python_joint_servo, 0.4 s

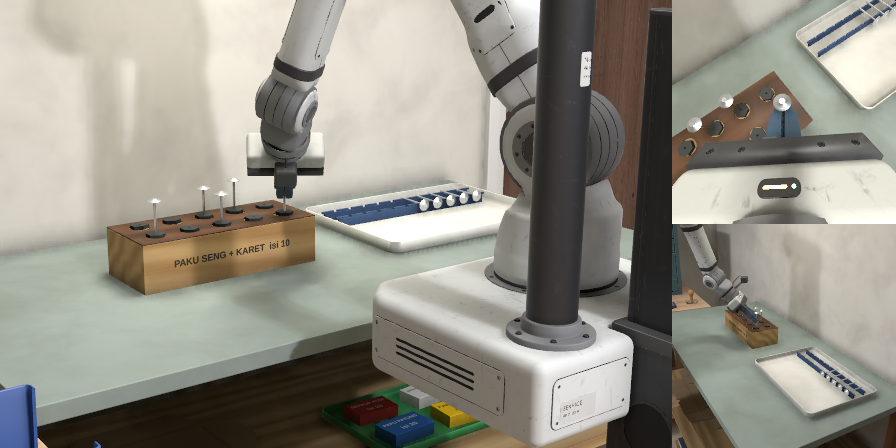R joints -17 29 128 -105 33 148, 585 39 113, 60 -37 -71, -53 -85 -1, 2. Torso joints 574. Base. Camera -813 948 506, 78 -56 -26, -58 -81 0
arm.servo_j([-0.299, 0.505, 2.228, -1.840, 0.582, 2.579])
arm.gripper.move(0.002)
torso.move(0.574)
base.move(0.000, 0.000, 0.000)

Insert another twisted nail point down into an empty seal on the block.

arm.servo_j([-0.297, 0.502, 2.227, -1.829, 0.588, 2.563])
arm.gripper.move(0.000)
